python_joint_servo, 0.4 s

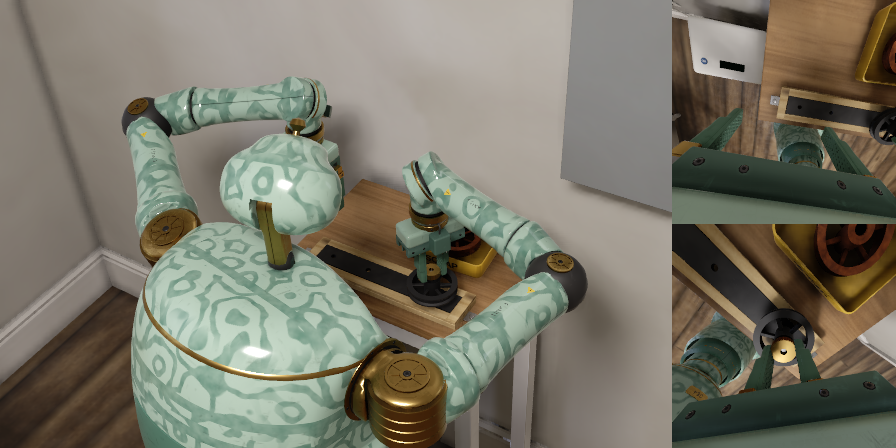R joints 101 8 -84 95 -132 119 158, 466 25 85, 0 0 -100, 93 -37 0, 29. L joints 120 65 -92 121 144 -120 106, 435 287 153, -1 0 -100, 13 -99 0, 110. Torso joints 217. Base. Camera -486 -813 1294, 50 57 -65, 69 -71 -9
right.servo_j([1.767, 0.145, -1.463, 1.655, -2.305, 2.069, 2.751])
right.gripper.move(0.029)
left.servo_j([2.099, 1.131, -1.609, 2.118, 2.514, -2.096, 1.842])
left.gripper.move(0.110)
torso.move(0.217)
base.move(0.000, 0.000, 0.000)

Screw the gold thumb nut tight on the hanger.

right.servo_j([1.766, 0.144, -1.464, 1.653, -2.305, 2.068, 2.746])
right.gripper.move(0.042)
